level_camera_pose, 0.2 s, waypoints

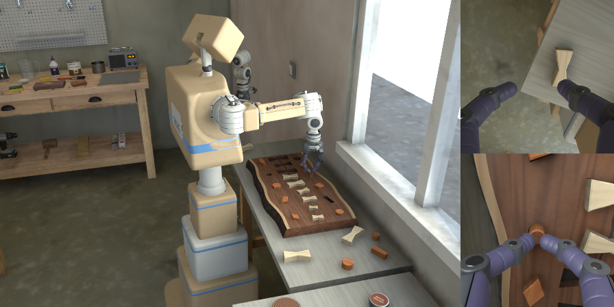R 325 920 1648, 0 100 0, -98 0 -21, 4, tips 0 -10 146, 0 10 147. L 40 830 2081, 0 100 0, 62 0 -79, 40, tips 0 29 146, 0 -28 147. Base. Camera 996, -2 45 89, 100 4 0
R581730662500600500402500479004t500500500i500500500 L510708770500600500562500421040t500500500i500500500 B500500500

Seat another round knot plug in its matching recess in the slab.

R581730662500600500402500479000t500505500i500494500
